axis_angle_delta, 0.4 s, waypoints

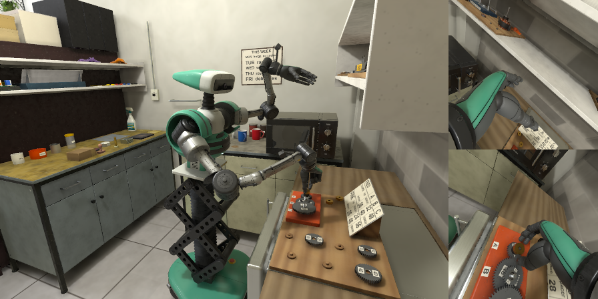R 523 -40 932, 0 -1 -100, 18 98 -1, 32, tips 15 23 124, 24 70 125, 7 71 125, -10 40 66, -22 39 60. L 470 211 1399, 73 -55 -41, -59 -81 4, 96, tips 15 12 123, 21 -106 124, 4 -106 125, -13 -107 122, -28 -104 102. Base. Camera 593 -1080 1409, -39 88 -28, 92 40 -3

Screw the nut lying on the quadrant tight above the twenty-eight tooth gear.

right position: -0.1 0.1 -1.0; rotation: -0.01 0.03 1.00 0.5; gripper: 2.1; thumb: 0.0 0.6 0.0; index: 0.0 -0.6 0.0; middle: 0.0 -0.8 0.0; ring: 0.0 0.0 0.0; little: 0.0 0.0 0.0
left position: 0.0 0.0 0.0
